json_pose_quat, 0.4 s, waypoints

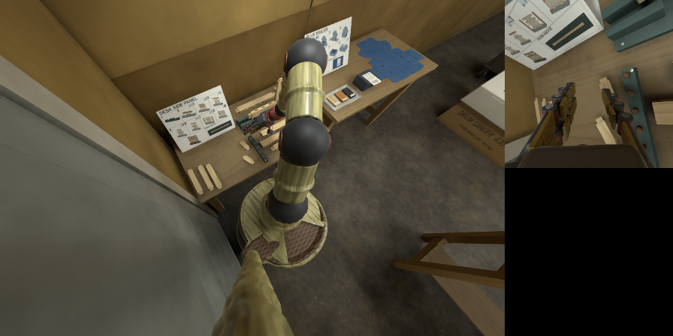R 520 -235 151, 43 46 -77, -26 -75 -60, 43. Base. Camera 22 149 1041, 30 -25 -92, -63 -77 0
{"arm": {"position": [0.520, -0.235, 0.151], "rotation": [0.290, -0.920, 0.198, -0.174], "gripper": 0.043}, "base": [0.000, 0.000, 0.000]}

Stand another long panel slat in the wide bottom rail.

{"arm": {"position": [0.494, -0.081, 0.126], "rotation": [0.250, -0.951, 0.169, 0.070]}}
